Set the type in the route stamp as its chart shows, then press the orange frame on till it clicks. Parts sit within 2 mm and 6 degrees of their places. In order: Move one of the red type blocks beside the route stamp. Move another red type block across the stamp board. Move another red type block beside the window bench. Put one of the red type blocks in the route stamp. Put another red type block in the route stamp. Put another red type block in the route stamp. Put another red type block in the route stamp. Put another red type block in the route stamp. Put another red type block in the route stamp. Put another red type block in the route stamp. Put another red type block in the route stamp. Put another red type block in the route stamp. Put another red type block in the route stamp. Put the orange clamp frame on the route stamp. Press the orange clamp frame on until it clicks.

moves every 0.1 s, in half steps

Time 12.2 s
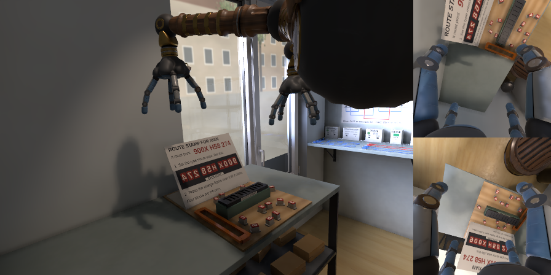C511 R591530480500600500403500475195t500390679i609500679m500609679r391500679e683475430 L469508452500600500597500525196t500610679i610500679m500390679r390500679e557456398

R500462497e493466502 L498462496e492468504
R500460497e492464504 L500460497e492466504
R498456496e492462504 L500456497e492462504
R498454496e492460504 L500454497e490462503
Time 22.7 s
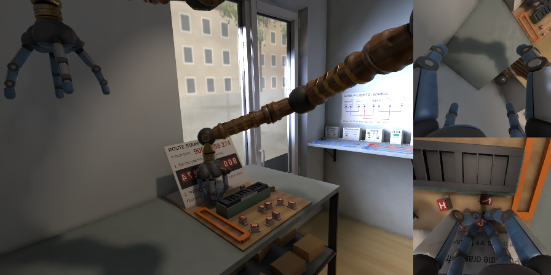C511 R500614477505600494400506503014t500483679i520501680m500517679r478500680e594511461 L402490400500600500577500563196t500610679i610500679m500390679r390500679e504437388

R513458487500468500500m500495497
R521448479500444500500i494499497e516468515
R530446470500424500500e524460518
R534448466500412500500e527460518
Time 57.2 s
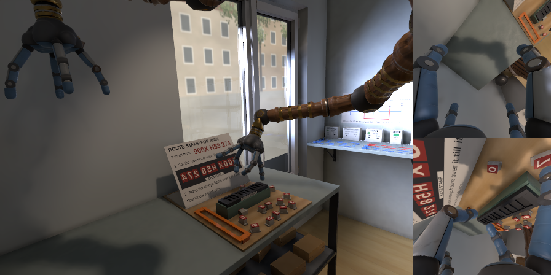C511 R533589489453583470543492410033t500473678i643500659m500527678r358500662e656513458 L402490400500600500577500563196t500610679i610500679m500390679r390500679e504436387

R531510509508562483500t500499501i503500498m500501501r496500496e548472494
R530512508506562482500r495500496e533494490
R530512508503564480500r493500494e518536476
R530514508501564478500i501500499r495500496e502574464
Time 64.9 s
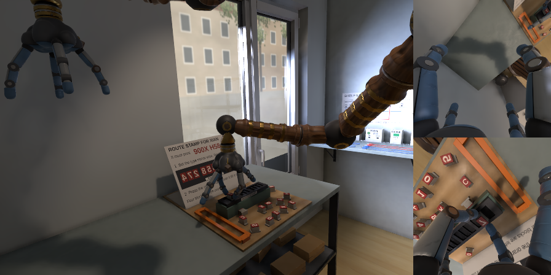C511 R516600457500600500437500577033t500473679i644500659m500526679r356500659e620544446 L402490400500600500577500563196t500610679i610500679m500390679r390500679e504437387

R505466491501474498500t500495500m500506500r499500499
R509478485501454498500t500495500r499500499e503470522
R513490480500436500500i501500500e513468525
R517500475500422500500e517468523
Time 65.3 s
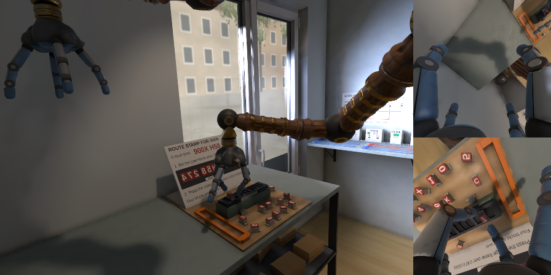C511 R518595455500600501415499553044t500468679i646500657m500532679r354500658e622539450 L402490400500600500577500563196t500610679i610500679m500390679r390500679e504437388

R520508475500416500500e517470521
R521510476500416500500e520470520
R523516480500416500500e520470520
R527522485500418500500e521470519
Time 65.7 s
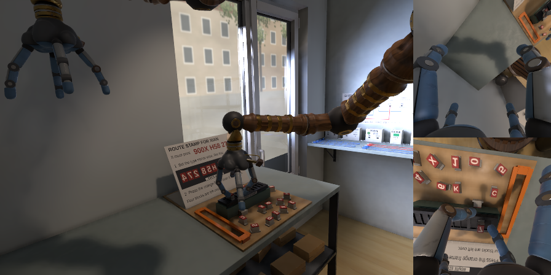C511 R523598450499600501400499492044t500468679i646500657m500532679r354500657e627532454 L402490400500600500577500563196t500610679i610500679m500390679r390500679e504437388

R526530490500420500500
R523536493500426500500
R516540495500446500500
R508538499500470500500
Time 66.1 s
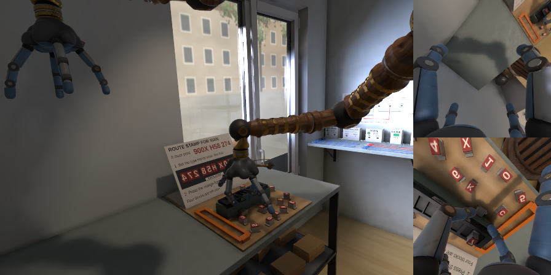C511 R528606449499600501419500442044t500468679i646500657m500532679r354500657e632528457 L402490400500600500577500563196t500610679i610500679m500390679r390500679e504437388

R504522498500488500500
hold
hold
R500498497
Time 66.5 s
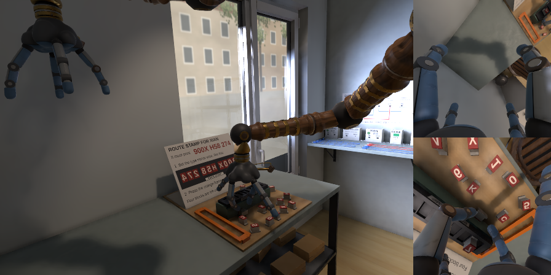C511 R528609449499600501422500438044t500468679i646500657m500532679r354500657e633528456 L402490400500600500577500563196t500610679i610500679m500390679r390500679e504437388

R500502497
R498516499
R499528502
R498532503t500501499i497500502m500498499r502500502
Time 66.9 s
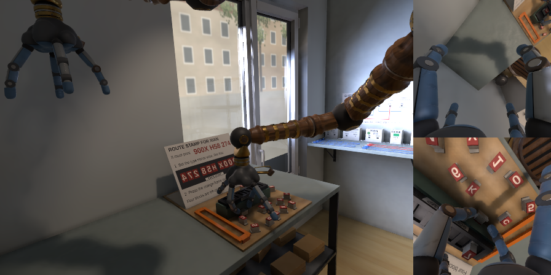C511 R528613450499600501422500438044t500468679i646500658m500532679r354500657e632530455 L402490400500600500577500563196t500610679i610500679m500390679r390500679e504437388

R497526500t500501500i499500500m500499500r499500500
R498516499t500501500i499500501m500498500r502500502
R500504497i498500502m500499500r503500503
Rt500501500i497500503r505500504
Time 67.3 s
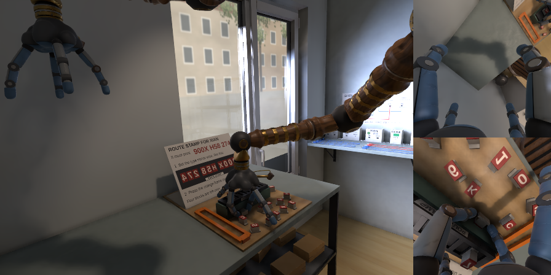C511 R528616450499600501422500438041t500469678i643500660m500531678r356500660e632531454 L402490400500600500577500563196t500610679i610500679m500390679r390500679e504437388

Ri501500499m500498500r499500499
Ri500500501r500500499
Rt500504500i503500497m500496500r496500497
Rm500496500
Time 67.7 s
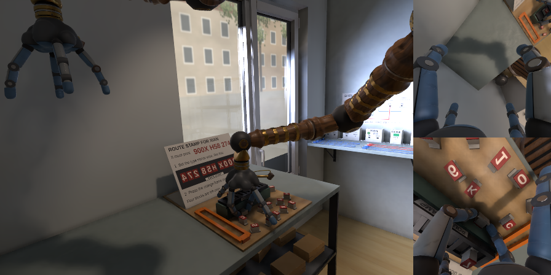C511 R528616450499600501422500438036t500472679i643500660m500528679r355500658e632531454 L402490400500600500577500563196t500610679i610500679m500390679r390500679e504437388

Rt500504500m500496500
Rt500504500m500496500
Rt500499500m500499500
Rt500500499i504500496m500498499r501500501
Rt500502499i503500497m500497498r502500502
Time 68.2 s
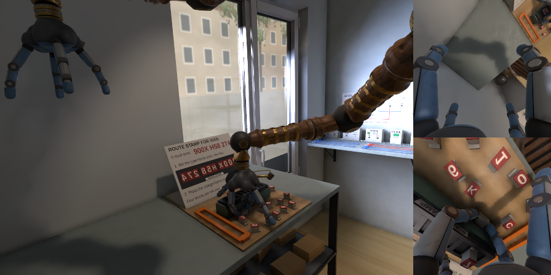C511 R528616450499600501422500438032t500473679i640500663m500525679r354500658e632531454 L402490400500600500577500563196t500610679i610500679m500390679r390500679e504437388

R503498492i503500498m500497499r503500503
R506498489
R508498486i503500497
R509498489i500500499m500498499
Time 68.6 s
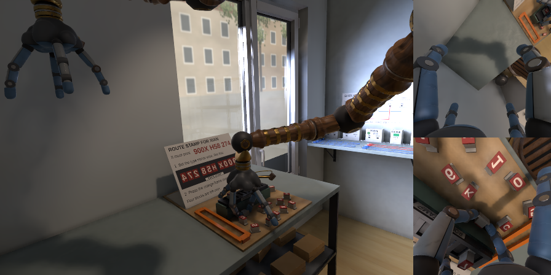C511 R529616448499600501422500438031t500474679i642500661m500525679r357500660e633532454 L402490400500600500577500563196t500610679i610500679m500390679r390500679e504437388

R506498492t500501500i499500501m500499500
R501498496t500499500i498500502m500501500r499500499
Rt500498500
Rt500498500i499500501m500502500
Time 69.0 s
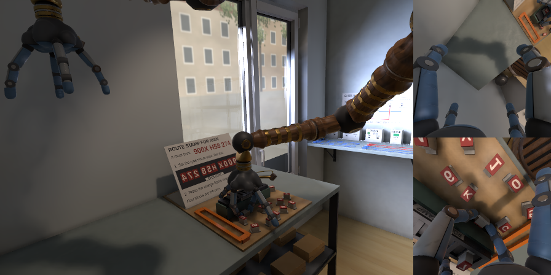C511 R529616448499600501422500438034t500472679i640500663m500526679r356500660e634532454 L402490400500600500577500563196t500610679i610500679m500390679r390500679e504437388

Rt500497500m500503500
Rt500498500i503500498m500503500r499500499
Ri504500497
Ri504500496r498500499
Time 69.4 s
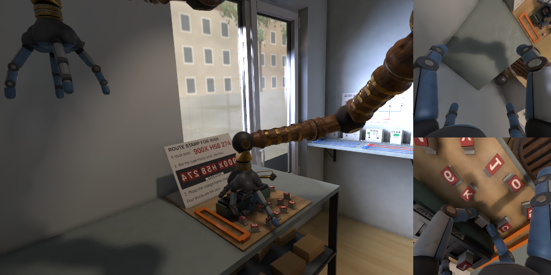C511 R529616448499600501422500438039t500470679i643500661m500529679r355500659e633532454 L402490400500600500577500563196t500610679i610500679m500390679r390500679e504437388

R495498504e488492506
R491498508
R492498507i502500499
Rr499500499
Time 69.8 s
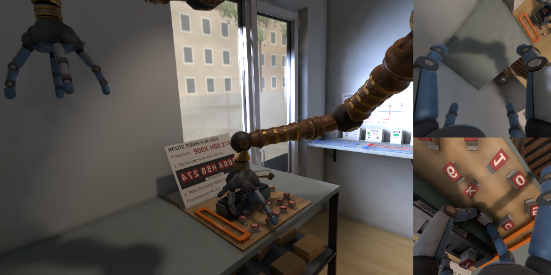C511 R528616449499600501422500438039t500470679i646500658m500529679r355500659e632531455 L402490400500600500577500563196t500610679i610500679m500390679r390500679e504437388

hold
hold
hold
Rt500503500m500497500
Rt500505500m500494500
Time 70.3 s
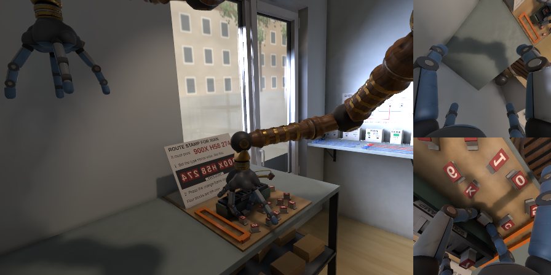C511 R528616449499600501422500438036t500472679i646500658m500528679r356500659e632531455 L402490400500600500577500563196t500610679i610500679m500390679r390500679e504437388

Rt500505500
Rt500505500m500494500
Rt500505500m500494500
Rt500505500m500494500
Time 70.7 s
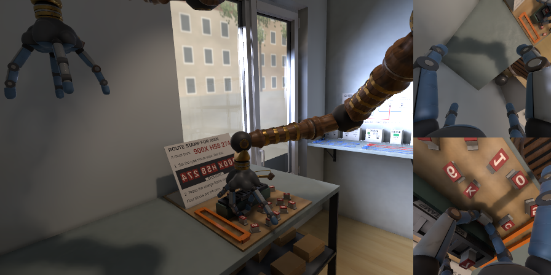C511 R528616449499600501422500438023t500478679i646500658m500521680r356500659e632531455 L402490400500600500577500563196t500610679i610500679m500390679r390500679e504437388

Rm500496499
Rt500502499i498500502m500496498r500500499
Ri496500503r501500501
R500494497
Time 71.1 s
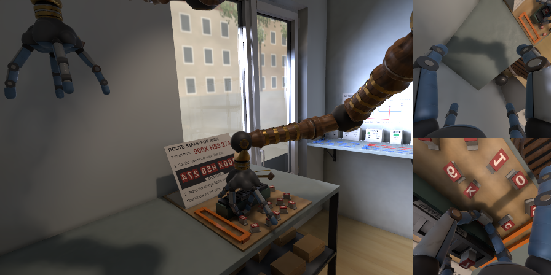C511 R528616449499600501422500438022t500478680i643500660m500521680r358500662e632531455 L402490400500600500577500563196t500610679i610500679m500390679r390500679e504437388

R500488497i497500502m500497498r499500499
R501482498i498500502
R501476498
R500472497i498500502r502500501
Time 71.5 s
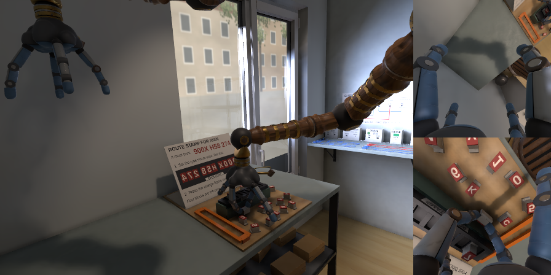C511 R528612449499600501422500438023t500478680i641500662m500521679r358500661e633529455 L402490400500600500577500563196t500610679i610500679m500390679r390500679e504437388

R500472497
R500482497r503500502
hold
hold
hold
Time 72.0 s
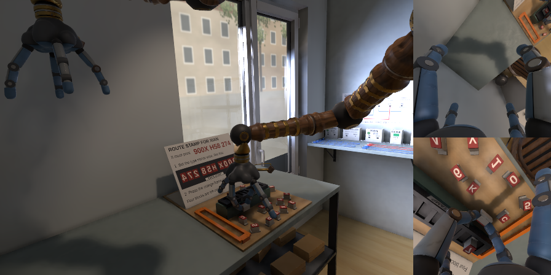C511 R528609449499600501422500438023t500478680i639500663m500521679r361500663e633528456 L402490400500600500577500563196t500610679i610500679m500390679r390500679e504437388

R496480495500488500500
R490460490502474501500
R479452484503452502500
R468454483503432502500
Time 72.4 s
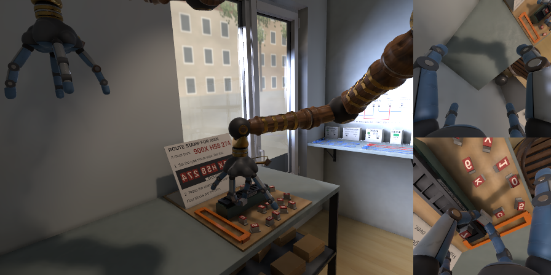C511 R525602447497600502442500419023t500478680i639500663m500521679r361500663e631523459 L402490400500600500577500563196t500610679i610500679m500390679r390500679e504437388

R461458485503422502500e457444530
R459466488502418504500e459444527
R455478493499416504500
R454488497499416504500
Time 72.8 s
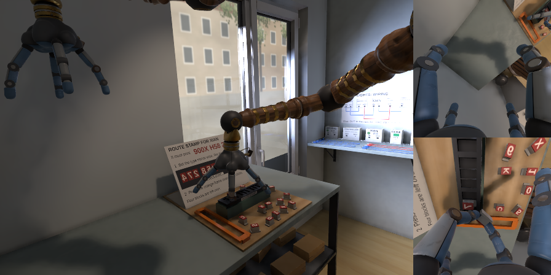C511 R515596446494600500501500400023t500478680i639500663m500521679r361500663e622511465 L402490400500600500577500563196t500610679i610500679m500390679r390500679e504437388

R452498501498418506500
R450504502498420506500
R456512501498430506500e456484501
R464518500499444504500
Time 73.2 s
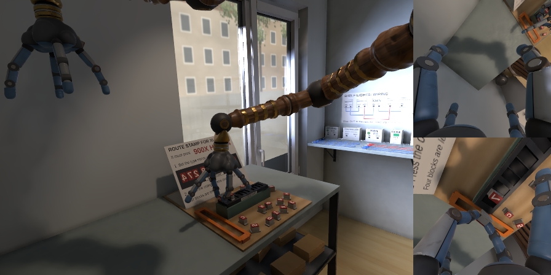C511 R505598446492600494554499416023t500478680i639500663m500521679r361500663e613506466 L402490400500600500577500563196t500610679i610500679m500390679r390500679e504436388

R480522500500466503500
R494522501500486503500
R504514501
R508504503
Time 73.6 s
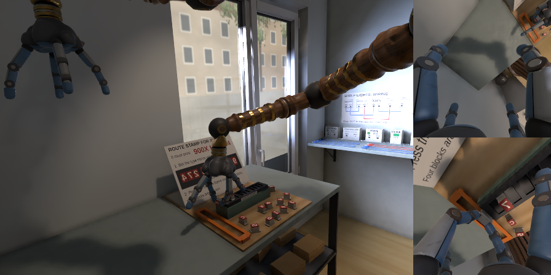C511 R504602447492599493563500423023t500478680i639500663m500521679r361500663e610507465 L402490400500600500577500563196t500610679i610500679m500390679r390500679e504436388

R508496503
R506494502
R506494502
R504494501
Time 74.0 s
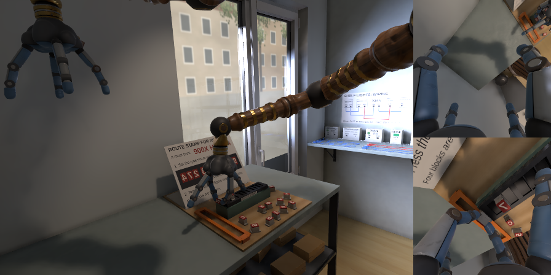C511 R505601448492599493563500422022t500478680i639500663m500521679r361500663e612507466 L402490400500600500577500563196t500610679i610500679m500390679r390500679e504436388

R504494501
R506494502
R506494502
R506496502
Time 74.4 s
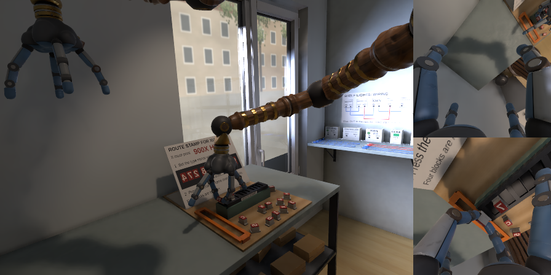C511 R506600449491599493563500422022t500478680i639500663m500521679r361500663e613507466 L402490400500600500577500563196t500610679i610500679m500390679r390500679e504436388

R506496502
R506498502
R506498502
R506498502
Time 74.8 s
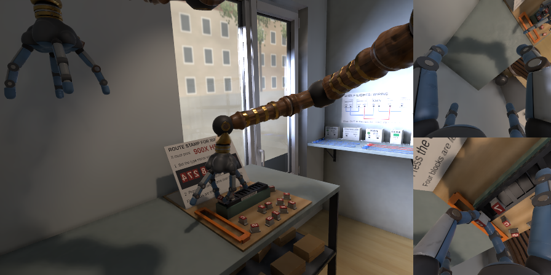C511 R507600450491599493563500422022t500478680i639500663m500521679r361500663e614507466 L402490400500600500577500563196t500610679i610500679m500390679r390500679e504436388

R506500502
R506500502
R506502502
R506500502
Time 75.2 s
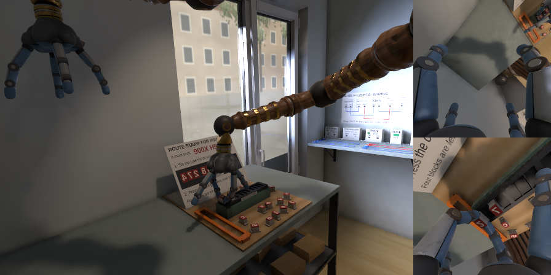C511 R508600451492599493563500422022t500478680i639500663m500521679r361500663e616507466 L402490400500600500577500563196t500610679i610500679m500390679r390500679e504436388

R504496501
R501490498
R500486497
R500484497
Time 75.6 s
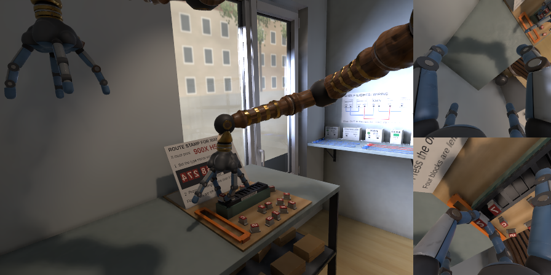C511 R509599451492599494563500422022t500478680i639500663m500521679r361500663e616506467 L402490400500600500577500563196t500610679i610500679m500390679r390500679e504436388

hold
hold
hold
R505486494500508500500
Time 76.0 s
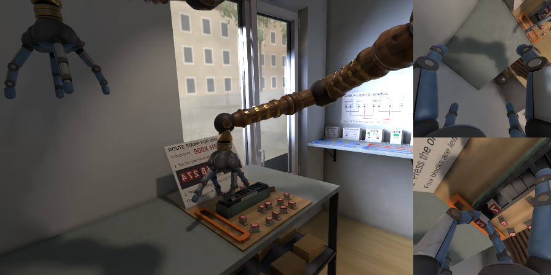C511 R509598451492599494562500422022t500478680i639500663m500521679r361500663e616505467 L402490400500600500577500563196t500610679i610500679m500390679r390500679e504436388

R510476490500522500500e510494503
R519478485499542502500e524502501
R529490479499560502500
R535498477499572502500
